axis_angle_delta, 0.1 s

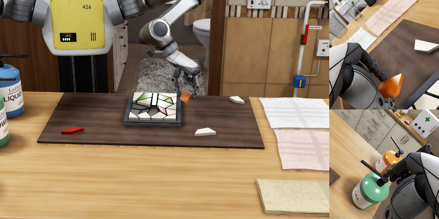R 615 -239 321, 0 0 -100, 100 0 0, 104, tips 9 -10 133, 25 112 135, 7 113 135, -11 113 131. L 654 366 88, 0 0 -100, -39 -92 0, 18, tips 15 -28 134, 17 -76 135, 7 -47 70, -11 -45 62. Base. Camera 2103 89 733, -89 13 -43, 13 99 1

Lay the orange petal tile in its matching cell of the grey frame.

right position: 0.0 0.0 0.0; rotation: 0.87 -0.48 0.11 0.1
left position: 0.3 -5.5 -0.3; rotation: -0.04 0.04 -1.00 4.5; gripper: 0.3; thumb: 0.1 -1.1 -0.3; index: 0.1 1.0 -0.2; middle: 0.0 0.0 -0.1; ring: 0.0 0.0 -0.1
base: 0.0 0.0 0.0
